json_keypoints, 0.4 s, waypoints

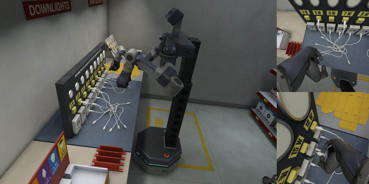R 573 -78 176, 45 47 -76, 0 -85 -53, 1, tips 19 35 106, 22 56 108, 7 45 63, -11 43 56, -22 41 51. L 354 383 301, -27 -51 -82, -69 -49 53, 10, tips 17 -29 106, 18 -65 108, 6 -44 74, -10 -40 66, -21 -39 59. Base. Camera 227 1400 850, 3 -86 -50, -99 -8 8
{"right": {"points": [518.4, -134.6, 266.7, 572.6, -69.1, 181.3, 572.6, -86.8, 170.3], "thumb": [19.3, 35.0, 105.9], "index": [21.5, 56.3, 107.9], "middle": [6.5, 45.3, 62.6], "ring": [-10.6, 42.7, 55.9], "little": [-21.9, 41.4, 50.9]}, "left": {"points": [386.4, 443.6, 399.3, 343.6, 375.2, 309.1, 364.6, 390.0, 293.0], "thumb": [17.2, -29.3, 106.4], "index": [17.6, -65.5, 107.7], "middle": [6.5, -43.7, 74.1], "ring": [-9.8, -40.0, 66.0], "little": [-21.4, -38.7, 59.2]}, "base": [0.0, 0.0, 0.000]}

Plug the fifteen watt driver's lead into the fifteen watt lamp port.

{"right": {"points": [528.3, -134.8, 265.4, 583.3, -70.0, 180.1, 583.3, -86.9, 169.6], "thumb": [23.3, 48.0, 98.9], "index": [20.9, 44.2, 100.1], "middle": [6.5, 44.6, 62.5], "ring": [-10.8, 43.0, 55.5], "little": [-21.5, 41.4, 51.0]}, "left": {"points": [386.2, 443.6, 399.2, 343.3, 375.2, 309.2, 364.5, 390.0, 293.0], "thumb": [17.0, -28.9, 106.5], "index": [16.9, -65.5, 107.9], "middle": [6.5, -43.8, 73.5], "ring": [-9.9, -39.9, 66.0], "little": [-20.8, -38.7, 58.5]}, "base": [0.2, 0.0, 0.000]}
